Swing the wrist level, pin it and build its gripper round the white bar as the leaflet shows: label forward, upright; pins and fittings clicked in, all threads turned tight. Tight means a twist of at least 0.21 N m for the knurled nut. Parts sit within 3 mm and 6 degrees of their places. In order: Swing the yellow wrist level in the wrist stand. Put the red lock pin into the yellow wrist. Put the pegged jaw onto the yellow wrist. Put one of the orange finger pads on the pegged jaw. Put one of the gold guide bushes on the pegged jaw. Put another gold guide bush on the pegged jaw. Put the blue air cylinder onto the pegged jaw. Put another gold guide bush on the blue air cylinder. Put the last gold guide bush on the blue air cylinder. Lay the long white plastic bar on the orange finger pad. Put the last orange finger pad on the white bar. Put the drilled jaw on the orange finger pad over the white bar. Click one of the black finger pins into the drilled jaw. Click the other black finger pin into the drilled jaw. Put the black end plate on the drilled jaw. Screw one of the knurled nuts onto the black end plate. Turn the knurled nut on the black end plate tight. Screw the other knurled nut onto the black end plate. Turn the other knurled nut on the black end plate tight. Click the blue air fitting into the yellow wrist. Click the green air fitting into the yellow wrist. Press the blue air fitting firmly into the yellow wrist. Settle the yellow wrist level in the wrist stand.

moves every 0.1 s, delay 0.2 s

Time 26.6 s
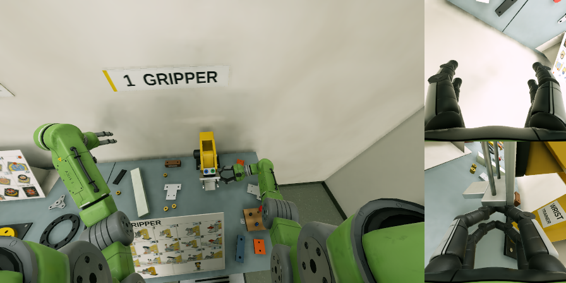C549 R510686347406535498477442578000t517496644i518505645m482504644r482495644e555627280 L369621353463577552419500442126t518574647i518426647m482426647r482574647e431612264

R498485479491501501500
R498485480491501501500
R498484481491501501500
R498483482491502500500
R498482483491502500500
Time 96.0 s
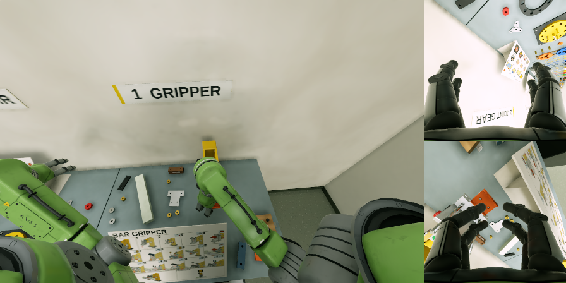C549 R498650300500600501444501417031t518476646i518523646m482523646r482477646e549612248 L348619313448576538442500419126t518574647i518426647m482426647r482574647e433614252

R483499500500519500500
R483499501500519501500
R483500501500519501500
R483500500500519501500
R482499500500519501500
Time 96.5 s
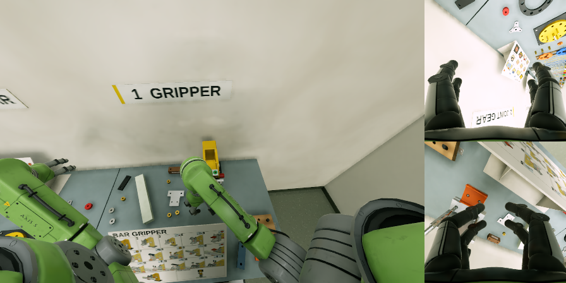C549 R488650301500600501418500442035t518475646i518525647m482526647r482475646e544612253 L348619313448576538442500419126t518574647i518426647m482426647r482574647e434614252

R482499500500519501500
R483499500501519500500
R483499500501519500500
R483499500500519501500
R483500500500519501500
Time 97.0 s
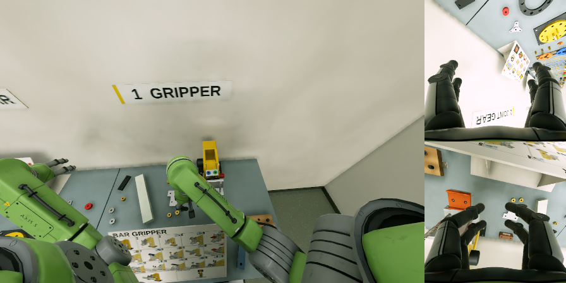C549 R478650302500600501403500475035t518475646i518525647m482526647r482475646e538610257 L348619313448576538442500419126t518574647i518426647m482426647r482574647e434614252

R483499500500519501500
R483499500500519501500
R483499500500519501500
R483499500500519501500
R483499500501519501500
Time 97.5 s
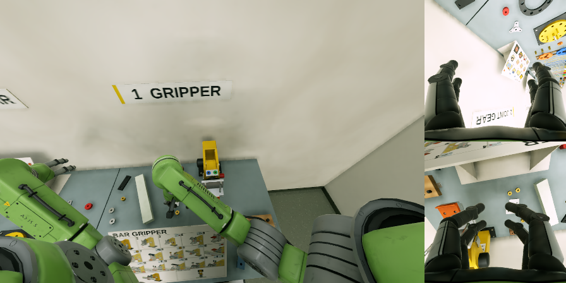C549 R469650302500600501401500510035t518475646i518525647m482526647r482475646e531607261 L348619313448576538442500419126t518574647i518426647m482426647r482574647e434614252

R483499501501519500500
R483499500500519500500
R483499500500519501500
R483500500500519501500
R483499500500519501500
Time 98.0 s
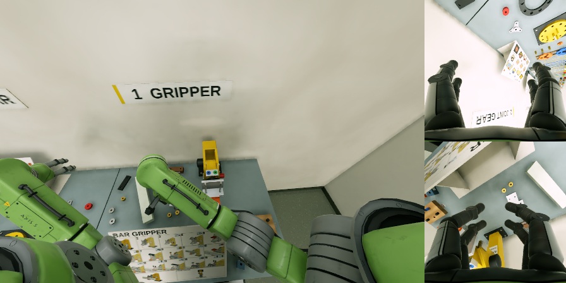C549 R459650303501600501410501544035t518475646i518525647m482526647r482475646e523604264 L348619313448576538442500419126t518574647i518426647m482426647r482574647e434614252

R483499500500519501500
R483499500501519501500
R483499500501519501500
R483500500500519501500
R483501500500519501500
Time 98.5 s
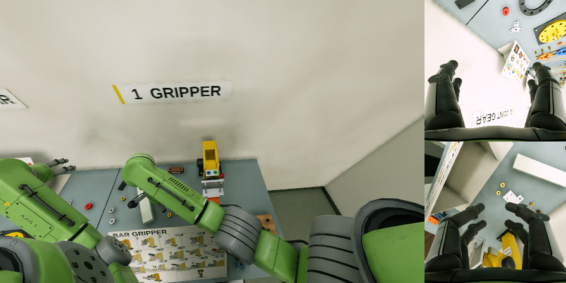C549 R449650303501600500431500573035t518475646i518525647m482526647r482475646e516600267 L348619313448576538442500419126t518574647i518426647m482426647r482574647e434614252

R482508501500519501500
R483518501500519500500
R486531500501517500500
R489543500501513501500
R494550499501508501500
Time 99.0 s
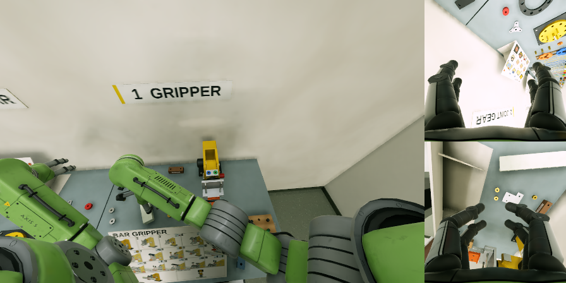C549 R439654304501600499461501592035t518475646i518526647m482526647r482475646e508598270 L348619313448576538442500419126t518574647i518426647m482426647r482574647e434614252

R498550499501504502500
R500543499
R501530499500500501500
R501517499
hold
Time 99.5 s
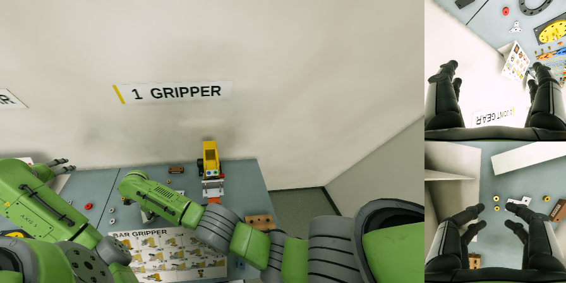C549 R436678304501600500475500597035t518475646i518526647m482526647r482475646e504607271 L349619312448576538442500419126t518574647i518426647m482426647r482574647e434614252

hold
R502499499
hold
hold
hold
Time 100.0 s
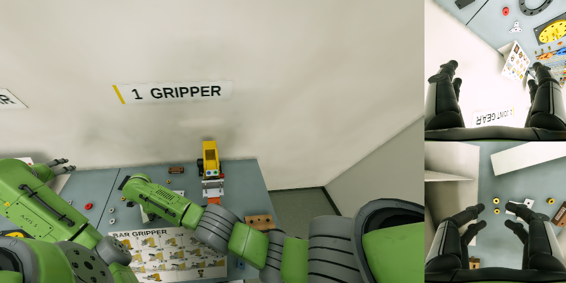C549 R436683304501600500475500597035t518475646i518526647m482526647r482475646e504608271 L349619312448577538442500419126t518574647i518426647m482426647r482574647e434614252

L502498499
R501498499
hold
L502499498
hold
hold
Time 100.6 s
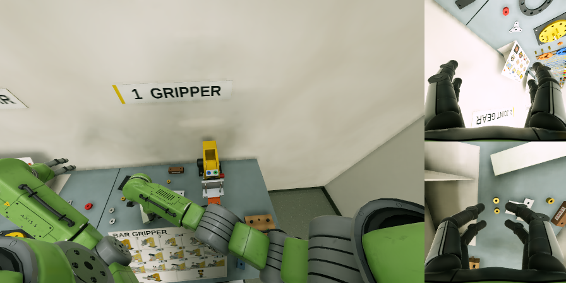C549 R436682304500600500475500597035t518475646i518526647m482526647r482475646e504608271 L349619312448576538442500419126t518574647i518426647m482426647r482574647e434614252

Re498493501 Le499501500
hold
hold
hold
hold
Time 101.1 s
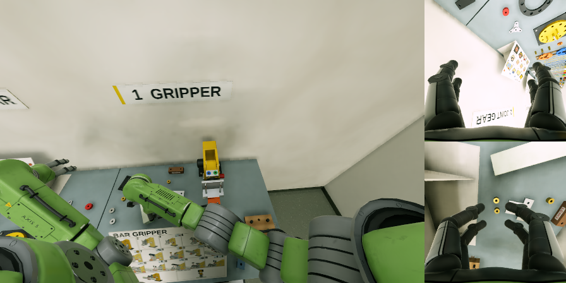C549 R436683304500600500475500597035t518475646i518526647m482526647r482475646e504607271 L349620312448576538442500419126t518574647i518426647m482426647r482574647e434615252

hold
R501507499 Le502495500
R501515499
R501524499
R501530499
R501532500
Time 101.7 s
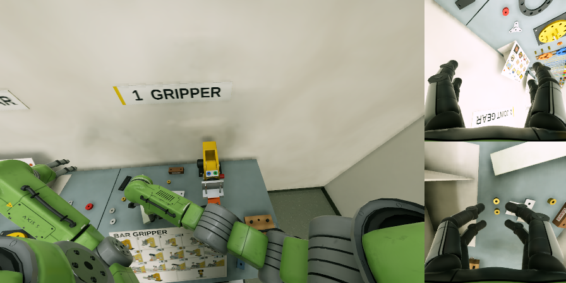C549 R436687304501600500475500597035t518475646i518526647m482526647r482475646e503609271 L349621312448577538442500419126t518574647i518426647m482426647r482574647e435615252

R501532499
R502529499
R502523499
R501516499
R500510499
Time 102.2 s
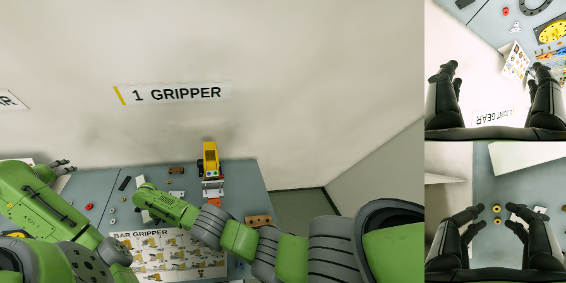C549 R436704304501600500475501597035t518475646i518526647m482526647r482475646e500614273 L349621312448577538442500419126t518574647i518426647m482426647r482574647e435615251

R501505499 L501499499
hold
hold
hold
hold
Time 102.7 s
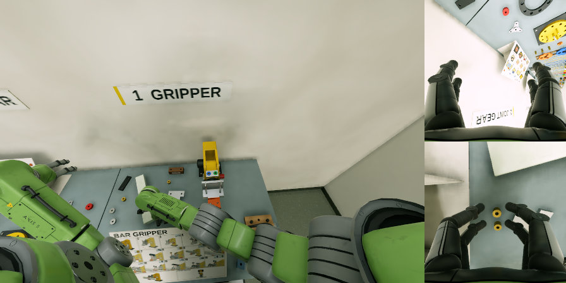C549 R436709304501600500475500597035t518475646i518526647m482526647r482475646e499615273 L349621312448577538442500419126t518574647i518426647m482426647r482574647e435615251

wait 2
R501504500
R501509501
R501515502500499501500
R501518502t500502500i500497500m500497500r500502500
R501517501t500504500i500495500m500495500r500505500
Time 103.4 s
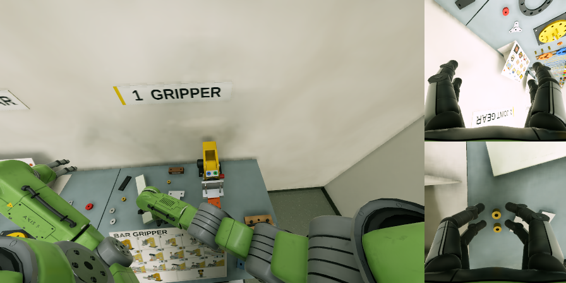C549 R436712305501600500475500597035t518475646i518526647m482526647r482475646e498615274 L349621312448576538442500419126t518574647i518426647m482426647r482574647e435615252

R500514500t500504500i500495500m500495500
R501510499t500504500i500495500m500495500r500505500
R502506499t500504500i500495500m500495500r500505500
Rt500504500i500495500m500495500r500504500
R501500499t500504500i500495500m500495500r500505500
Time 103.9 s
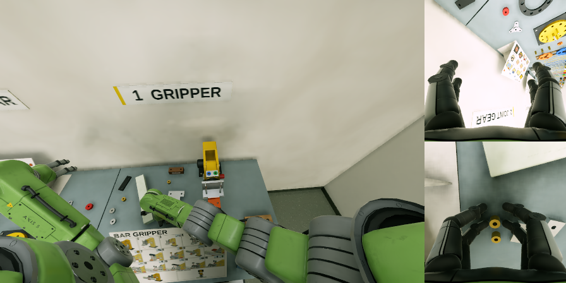C549 R436720305500600500474500597024t518480646i518520647m482520647r482480646e495616276 L349621312448577538442500419126t518574647i518426647m482426647r482574647e435615251

Rt500504500i500495500m500499500r500499500
Rt500504501i500495500r500499500
Rt500504501i500495500
R501499499t500505500i500495500
Rt500506500i500495500r500501500
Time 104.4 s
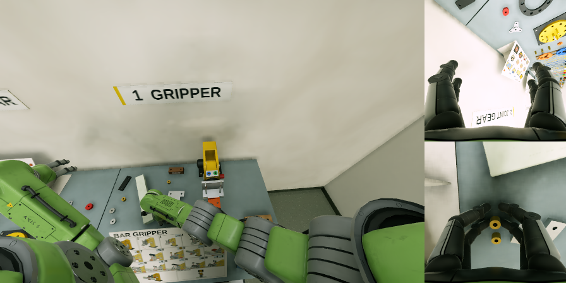C549 R436720305500600500474500597010t518486647i518512647m482518647r482481647e494616276 L349621312448576538442500419126t518574647i518426647m482426647r482574647e435615251

Rt500506500i500495500
Rt500505500i500495500
Rt500503498i500495497m500493498r500506498
Rt500507495i500487493m500485494r500514495
Rt500502498i500496497m500494498r500506498
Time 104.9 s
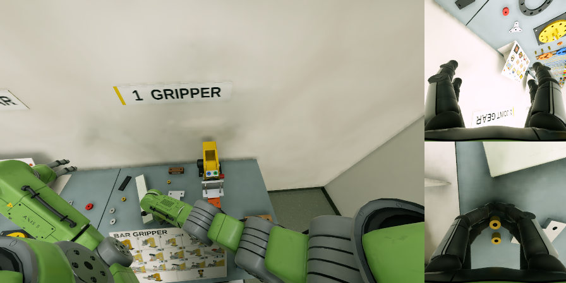C549 R436720305500600500474500597000t518493647i518507648m482517647r482481647e495617276 L349621312448576538442500419126t518574647i518426647m482426647r482574647e435615251

R501496499
R501493499
R501489499t500502499
R502486499
R501484499
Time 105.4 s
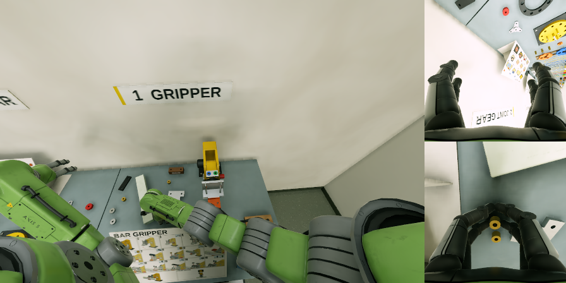C549 R436719305500600500474500597000t518493646i518506646m482516647r482482646e495616276 L349621312448577538442500419126t518574647i518426647m482426647r482574647e435615251

R501485499
R501489499
R501493500
R501496500
hold
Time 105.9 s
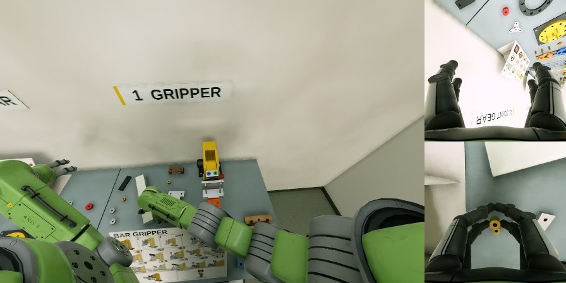C549 R436712305500600500474500597000t518493646i518506646m482516647r482482646e498616274 L349621312448576538442500419126t518574647i518426647m482426647r482574647e435615252

hold
hold
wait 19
R504495505501499500500e503503501
R507490512501496500500e508505503
R512483524500493500500e510503508
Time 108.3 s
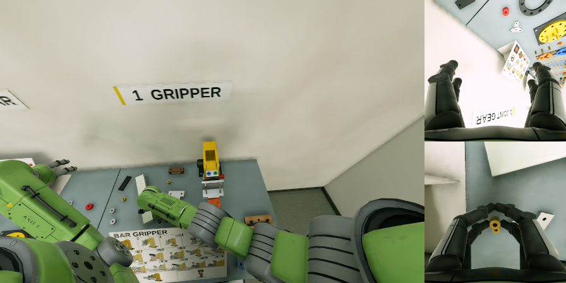C549 R436711305500600500474500597000t518493646i518506646m482516647r482482646e498615274 L349621312448577538442500419126t518574647i518426647m482426647r482574647e435615251

R517478533500490500500
R520473540500488500500
R522472541500487500500
R521471542500487499500
R521471541500487499500
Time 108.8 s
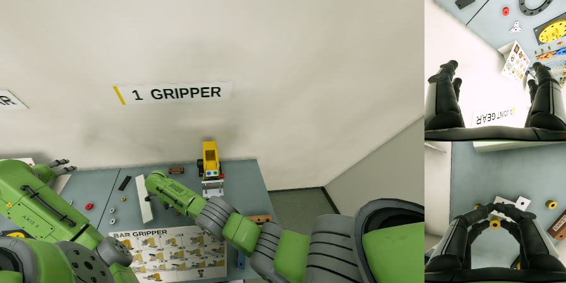C549 R443700322499600500458499591000t518493646i518506646m482516647r482482646e504615278 L349620312448576538442500419126t518574647i518426647m482426647r482574647e435615252

R520471542500488499500
R521471542500488500500
R521472541500488500500
R519474537501488500500
R514480527501491499500
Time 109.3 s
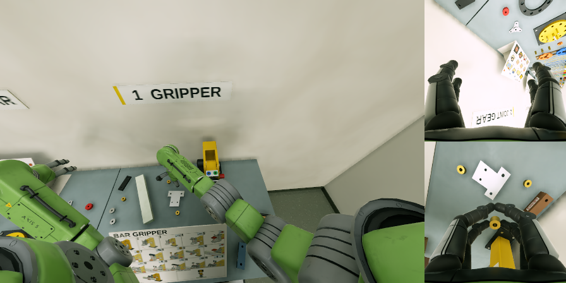C549 R454685344499600500438500579000t518493646i518506646m482516647r482482646e508609289 L349620312448577538442500419126t518574647i518426647m482426647r482574647e435615251

R509487517500495499500
R505493508500498500500
hold
hold
hold
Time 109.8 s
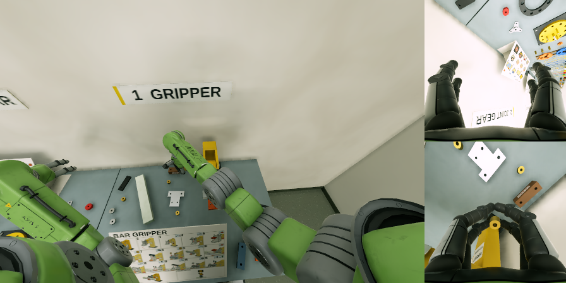C549 R459678355500600500430500571000t518493646i518506646m482516647r482482646e509604297 L349620312448577538442500419126t518574647i518426647m482426647r482574647e435615251

hold
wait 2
R501498499 L501498499
R501492498e499495500 L501492499e500492501
R501484498e499488500 L502484499e499485501
R501479499e499482501 L502478498e499481501
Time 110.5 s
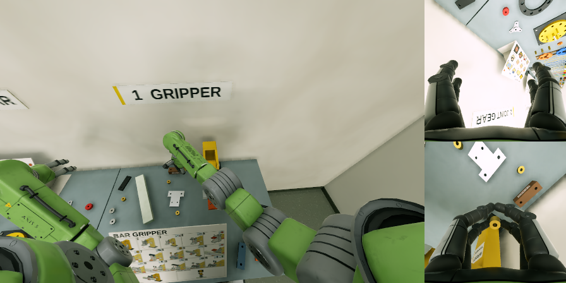C549 R459678355500600500430500571000t518493646i518506646m482516647r482482646e509604296 L349620312448577538442500419126t518574647i518426647m482426647r482574647e434615251

R501479499e499481501 L502478498e498481502
R501483499e499482501 L501483499e499483501
R501491499e499487501 L501491499e501489500
Re499494501
hold
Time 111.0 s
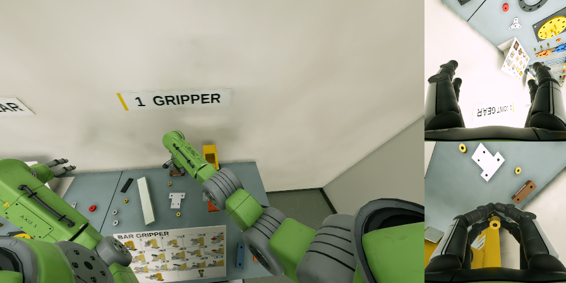C549 R459677355500600500430500571000t518493646i518506646m482516647r482482646e509605296 L349619312448576538442500419126t518574647i518426647m482426647r482574647e434615252

hold
hold
hold
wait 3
B497500500
B487500500
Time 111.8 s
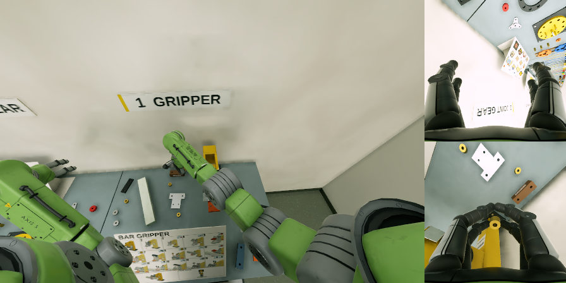C549 R459678355500600500430500571000t518493646i518506646m482516647r482482646e509604296 L349620312448576538442500419126t518574647i518426647m482426647r482574647e435614251

R502498498 B472499500
B459499500
B448498501
B441498501
L502499497500500500500 B438498501
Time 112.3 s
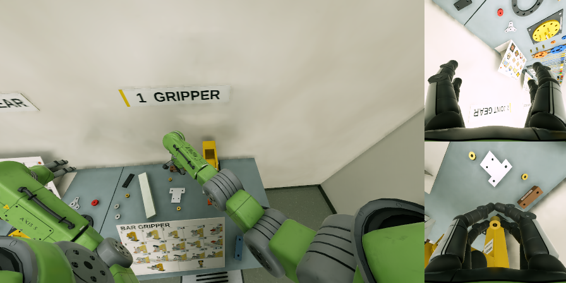C549 R459678353500600499430500571000t518493646i518506646m482516647r482482646e509604295 L349620310448577537442500418126t518574647i518426647m482426647r482574647e435614250

L501500502 B440499501
B446499501
B455499500
B468499500
B481499500
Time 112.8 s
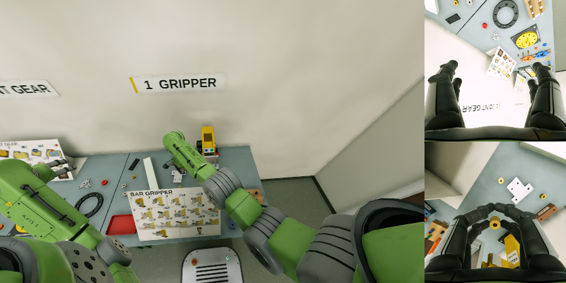C549 R459678356500600500430500571000t518493646i518506646m482516647r482482646e508604301 L349620313448577538442501419126t518574647i518426647m482426647r482574647e434614256

hold
hold
hold
hold
hold
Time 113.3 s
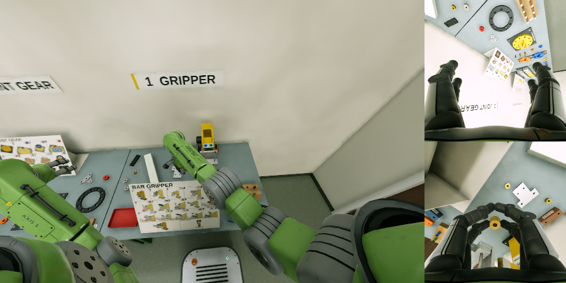C549 R459678355500600500430500571000t518493646i518506646m482516647r482482646e508604297 L349620313448577537442500419126t518574647i518426647m482426647r482574647e434614252

hold
hold
hold
hold
hold
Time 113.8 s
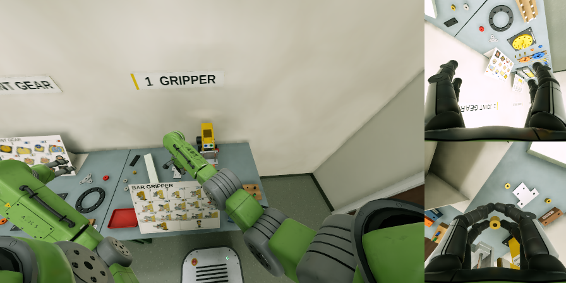C549 R459678355500600500430500571000t518493646i518506646m482516647r482482646e509605297 L349620312448577537442500418126t518574647i518426647m482426647r482574647e435614252

hold
hold
hold
hold
hold
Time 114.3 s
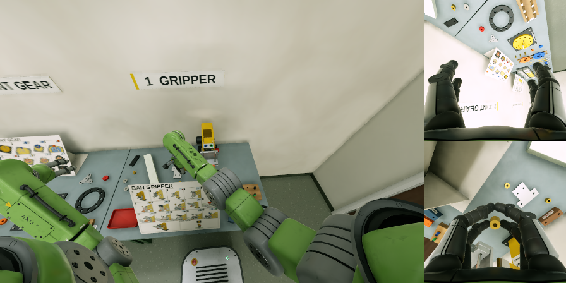C549 R459678355500600500430500571000t518493646i518506646m482516647r482482646e509604296 L349620312448577537442500418126t518574647i518426647m482426647r482574647e435614251

R503492500500498500500
R506482501500495500500
R509467502500491500500
R513456503500488500500
R515448504500486500500
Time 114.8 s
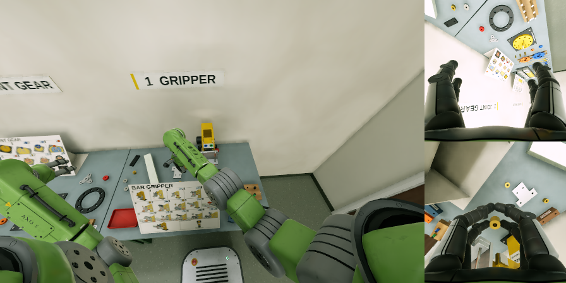C549 R460673355500600500426500567000t518493646i518506646m482516647r482482646e510604296 L349620312448577537442500418126t518574647i518426647m482426647r482574647e435614251

R518447504500484499500
R525451507499483499500
R534461511499482499500
R541476514499484499500
R544490514499486499500
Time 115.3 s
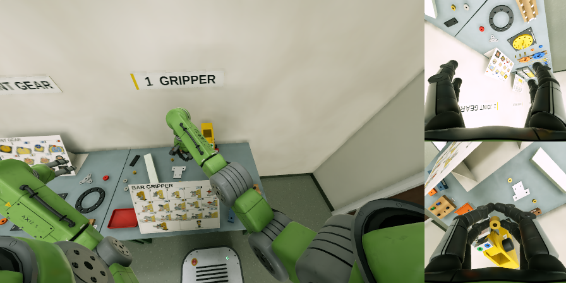C549 R470648359500600500410500544000t518493646i518506646m482516647r482482646e514595296 L349620312448577537442500418126t518574647i518426647m482426647r482574647e435614252

R534500510499490500500
R521502505500494500500
R510504501
R503504500
R500503499
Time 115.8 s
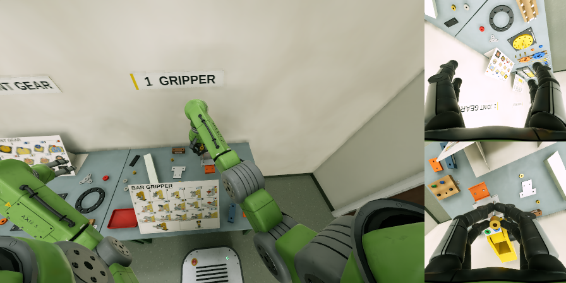C549 R486645364500600500404500526000t518493646i518506646m482516647r482482646e522595297 L348620312448577537442500418126t518574647i518426647m482426647r482574647e434614251

hold
hold
hold
hold
hold
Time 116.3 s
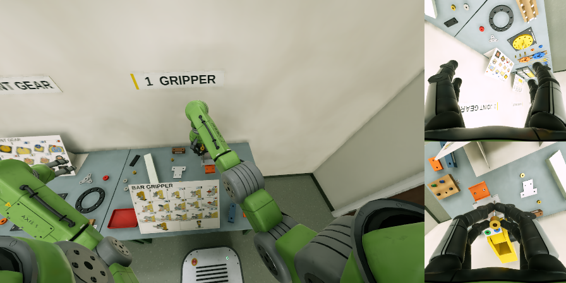C549 R486646365500600500404500527000t518493646i518506646m482516647r482482646e523595297 L349620312448577537442500418126t518574647i518426647m482426647r482574647e434614251

hold
hold
R501500498
hold
hold
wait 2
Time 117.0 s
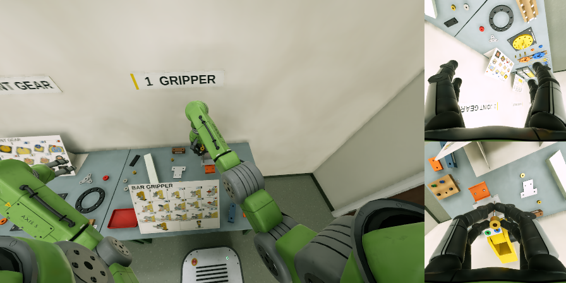C549 R486646364500600500404500527000t518493646i518506646m482516647r482482646e523595297 L349620312448577537442500418126t518574647i518426647m482426647r482574647e434614251

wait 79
R501502498
R501504498
R501506498
R501506499
R501507499
